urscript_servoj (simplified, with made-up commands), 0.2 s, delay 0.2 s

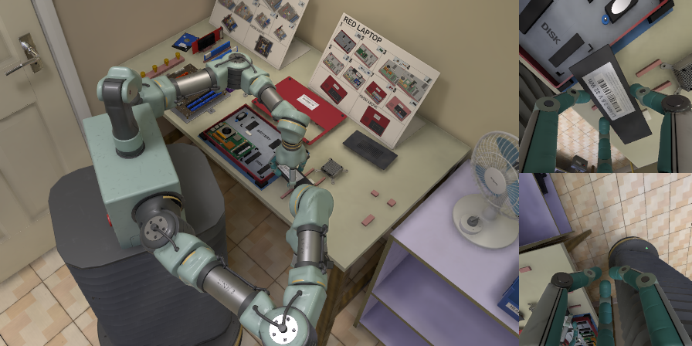R joints 114 69 -97 131 -114 119 45, 346 -316 990, 0 0 -100, -92 39 0, 13, tips 0 -15 146, 13 7 146, -13 7 147. L joints 83 17 -86 100 -133 113 61, 468 24 857, 0 0 -100, 96 27 0, 59, tips 0 48 147, 26 -17 145, -28 -18 145. Torso joints 302. Base. Camera -3 -848 2136, 24 57 -79, 93 -37 1
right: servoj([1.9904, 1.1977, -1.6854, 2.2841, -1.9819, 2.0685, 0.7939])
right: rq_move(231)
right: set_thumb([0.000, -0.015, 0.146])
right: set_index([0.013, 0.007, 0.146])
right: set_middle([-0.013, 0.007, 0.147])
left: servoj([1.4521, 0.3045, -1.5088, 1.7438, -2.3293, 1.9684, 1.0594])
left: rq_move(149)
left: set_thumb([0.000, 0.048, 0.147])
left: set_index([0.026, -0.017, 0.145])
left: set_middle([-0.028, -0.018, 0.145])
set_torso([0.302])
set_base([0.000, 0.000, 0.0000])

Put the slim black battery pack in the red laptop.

right: servoj([1.9915, 1.1981, -1.6853, 2.2839, -1.9816, 2.0698, 0.7929])
right: rq_move(230)
right: set_index([0.013, 0.008, 0.147])
left: servoj([1.5016, 0.3947, -1.5654, 1.7894, -2.2517, 1.8901, 0.5539])
left: rq_move(177)
left: set_thumb([0.000, 0.015, 0.138])
left: set_index([0.022, 0.003, 0.140])
left: set_middle([-0.020, 0.004, 0.138])
set_base([0.000, 0.000, -0.0001])
